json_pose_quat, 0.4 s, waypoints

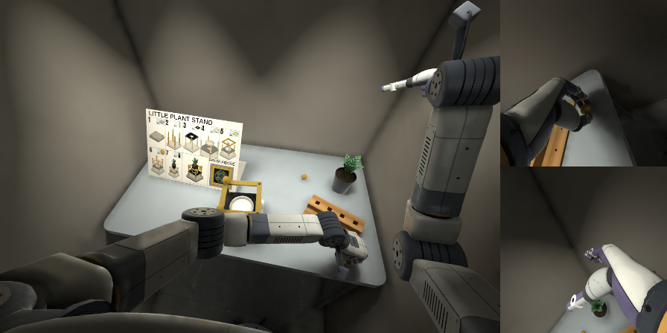R 679 -271 1321, 74 34 -57, 42 -91 0, 96, tips 15 -12 123, 21 106 124, 4 106 125, -13 107 122, -28 104 102. L 403 -248 862, 1 -1 -100, -17 98 -1, 16, tips 15 -30 124, 24 -61 126, 6 -61 125, -10 -40 60, -20 -38 57. Base. Camera 127 14 1569, 65 13 -75, 19 -98 0
{"right": {"position": [0.679, -0.271, 1.321], "rotation": [0.099, -0.866, -0.191, -0.451], "gripper": 0.096, "thumb": [0.015, -0.012, 0.123], "index": [0.021, 0.106, 0.124], "middle": [0.004, 0.106, 0.125], "ring": [-0.013, 0.107, 0.122], "little": [-0.028, 0.104, 0.102]}, "left": {"position": [0.403, -0.248, 0.862], "rotation": [0.003, -0.087, 0.996, -0.004], "gripper": 0.016, "thumb": [0.015, -0.030, 0.124], "index": [0.024, -0.061, 0.126], "middle": [0.006, -0.061, 0.125], "ring": [-0.010, -0.040, 0.060], "little": [-0.020, -0.038, 0.057]}, "base": [0.000, 0.000, 0.000]}

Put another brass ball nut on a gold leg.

{"right": {"position": [0.678, -0.271, 1.321], "rotation": [0.098, -0.866, -0.191, -0.451]}, "left": {"position": [0.418, -0.129, 0.961], "rotation": [0.120, -0.176, 0.961, -0.174], "gripper": 0.001, "thumb": [0.017, -0.050, 0.118], "index": [0.022, -0.050, 0.122], "middle": [0.006, -0.050, 0.121], "ring": [-0.010, -0.040, 0.059]}}
